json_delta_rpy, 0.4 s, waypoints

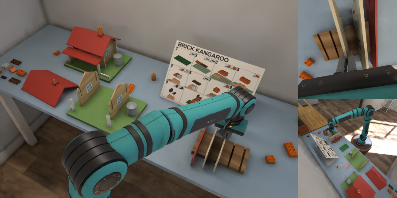R 709 -208 100, 0 0 -100, -19 98 0, 5. Base. Camera 51 -311 977, 54 41 -74, 60 -80 0

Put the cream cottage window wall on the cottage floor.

{"arm": {"position": {"x": -2.3, "y": 4.1, "z": 73.9}, "grip": 0.00}, "base": {"forward": 0.1, "left": -0.1, "turn_left": 0.0}}
